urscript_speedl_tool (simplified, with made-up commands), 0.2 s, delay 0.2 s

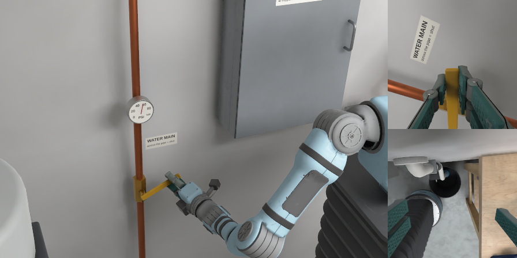R 764 878 1685, 0 100 0, 96 0 29, 120. L -42 995 1335, -53 8 84, 38 91 16, 17. Camera 2004, 1 52 85, 100 -2 0

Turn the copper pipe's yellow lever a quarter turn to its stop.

right: speedl(in_tool([0.000, 0.000, 0.000, 0.00, 0.00, 0.00]), a=5)
right: rq_move(0)
left: speedl(in_tool([-0.006, 0.068, 0.002, 0.14, -0.01, 0.71]), a=5)
left: rq_move(255)
